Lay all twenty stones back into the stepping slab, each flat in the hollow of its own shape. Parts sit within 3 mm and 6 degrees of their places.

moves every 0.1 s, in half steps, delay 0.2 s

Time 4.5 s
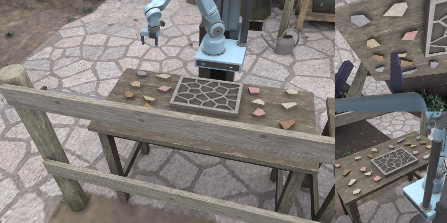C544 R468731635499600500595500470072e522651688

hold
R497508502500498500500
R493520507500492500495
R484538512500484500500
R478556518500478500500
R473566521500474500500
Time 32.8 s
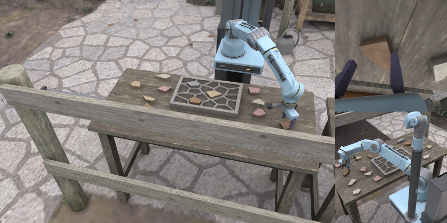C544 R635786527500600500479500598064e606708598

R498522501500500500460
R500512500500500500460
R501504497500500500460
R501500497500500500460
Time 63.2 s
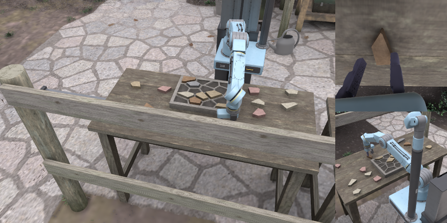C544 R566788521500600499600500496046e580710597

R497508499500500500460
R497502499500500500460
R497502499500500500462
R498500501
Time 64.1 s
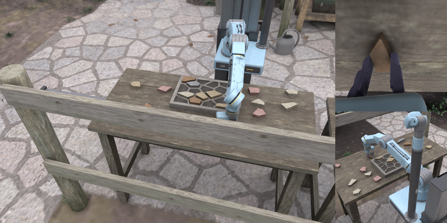C544 R565791521500600499600500495031e579713596

R508454535500474500500
R511434559500456500500
R514432576500442500500
R515440592500430500500
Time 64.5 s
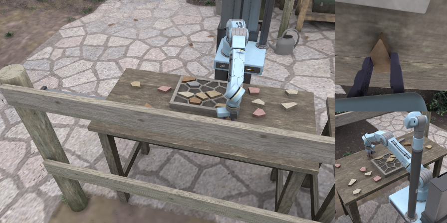C544 R566785527500600499600500509031e579705599

R518460604502422499500
R519482610503418501500
R520494612500416500500
R521502609500418500500
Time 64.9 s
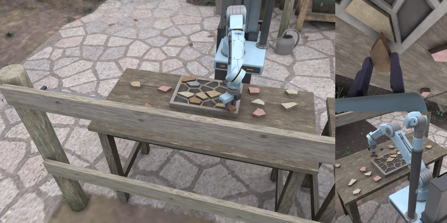C544 R569775545500600499584500554031e577681613

R519506606502422499500
R517506588502436499500
R511506559500456500500
R506504532500476500500
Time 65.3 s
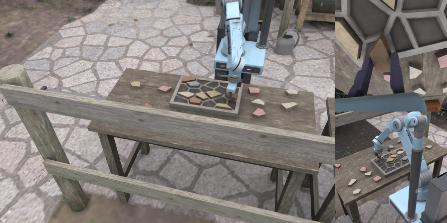C544 R574775571500600500531500595031e573668627

hold
R500500500500498500500
hold
hold
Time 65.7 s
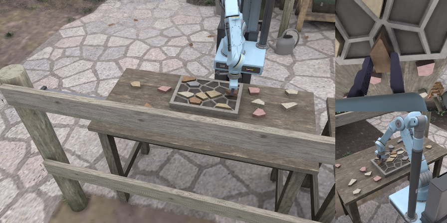C544 R575776578500600499516501599031e571665632

R500508500
R500524500
R502532499
R500530500499500498500
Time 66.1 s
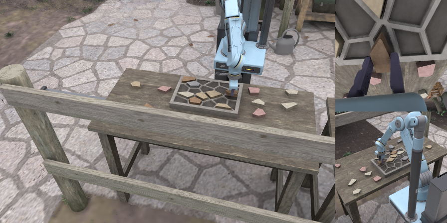C544 R575777577499600499516501599031e571665631

R500524500
R498520501
R500512500
hold
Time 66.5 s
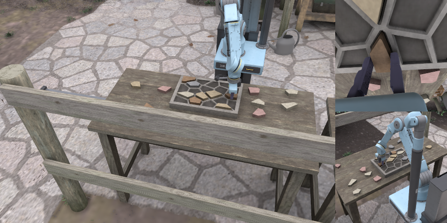C544 R575784577500600499516501599031e570668628

hold
R501506502501500502510
R501506502501500502503
hold
hold
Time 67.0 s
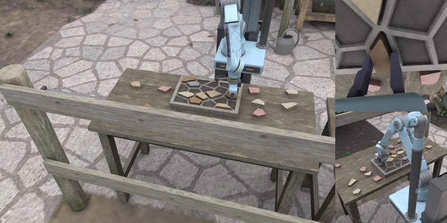C544 R575784577500600499515501599034e570669627

hold
R499498498
hold
hold
R500496500
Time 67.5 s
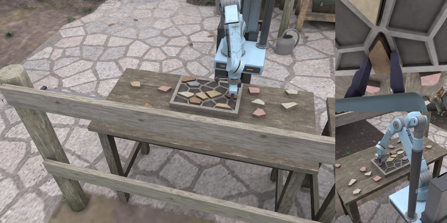C544 R575785577500600499515501599034e571669627

R501478502
R507462503500502500500
R525464503500508500500
R549478503502516499538
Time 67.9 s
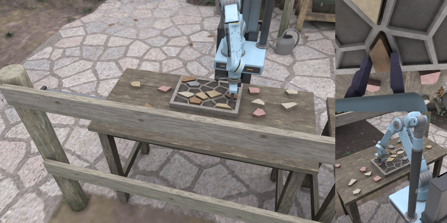C544 R575783577500600499515501599034e571668628

R579490505500526500500e559486501
R602498509500534500500e578490496
R617500510500538500500
R613500507500538500500
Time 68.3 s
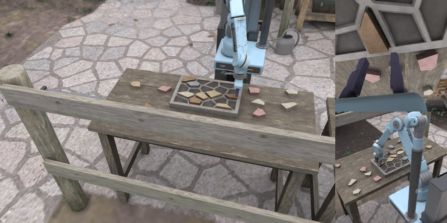C544 R585777578500600499527501596046e579664630

R616500508500538500500
R616500508500538500500
R617500510500538500500
R614500509500538500500
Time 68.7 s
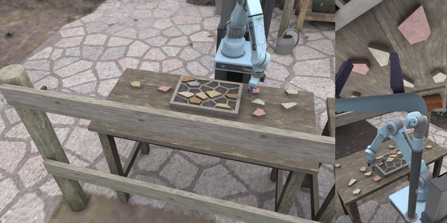C544 R611777581500600499554501584072e596663630

R614502509502538499500
R616502508502538499500
R616504508500538500500
R616510508500538500500
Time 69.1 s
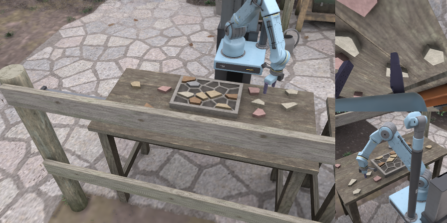C544 R636777583500600500576500565072e614665631

R614526509500538500500
R603538507500534500500
R577534506500526500500
R547524504500516500500
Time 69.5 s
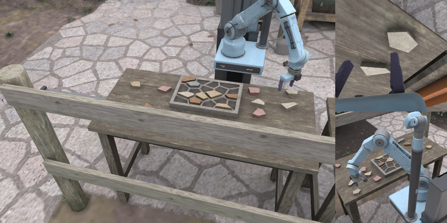C544 R662780585500600500592500540072e632670632

R523512502500508500500
hold
hold
hold
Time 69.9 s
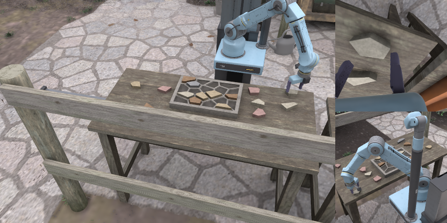C544 R674786586500600500596500527072e641676632

hold
R502516499
R502532499499500498500
R502532499
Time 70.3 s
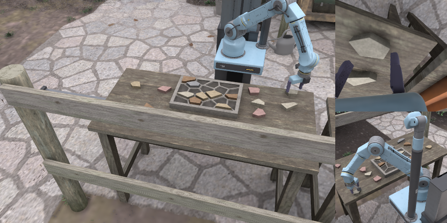C544 R674786586500600500596500527072e641676632

R498522501
R497510499
hold
R497500499
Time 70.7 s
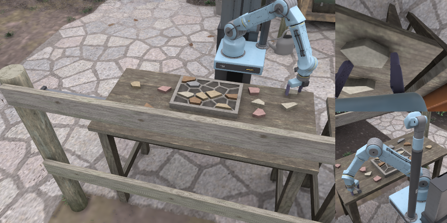C544 R674792586501600500596499527072e643680629

R497500499500500500460
R498500501500500500460
R500500500500500500460
R500500500500500500460
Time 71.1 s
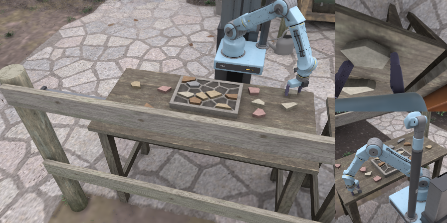C544 R674792586501600500596499527069e642680629

R500500500500500500490
R500500500500500500490
R500500500500500500490
hold
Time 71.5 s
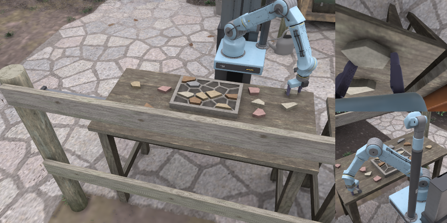C544 R674792586501600500596499527062e642680629

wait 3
R484478501500510500500
R461452501500522500500
R428432502498538501500
R403430504501552502500
R390450505501560502500
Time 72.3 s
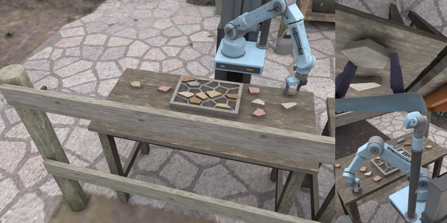C544 R670787586501600499598499519062e639676631

R386476505501564502500
R386492505500566500500
R384498504500564500500
R383500505501564502500
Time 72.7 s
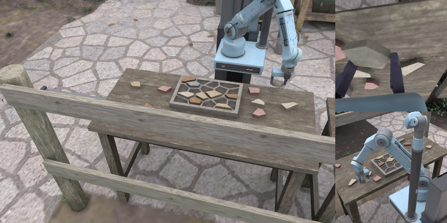C544 R647777587500600499597500475062e628665637

R386500505501564502500
R386498505500564500500
R383498505500564500500
R384500506501564502500
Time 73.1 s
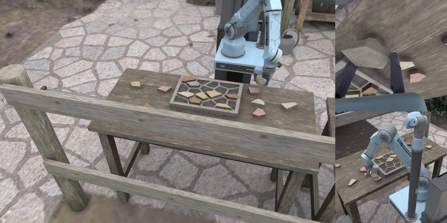C544 R621776588500600500573500432062e619661637

R386500505501564502500
R386500505501564502500
R386498505500564500500
R386498505500564500500
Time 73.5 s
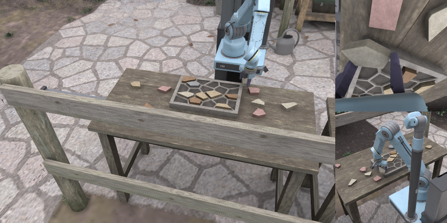C544 R596776588500600500532500405062e610661635

R386500505500564500500
R387500504501562502500
R384500504499564503500
R386500505498564501500e460526466
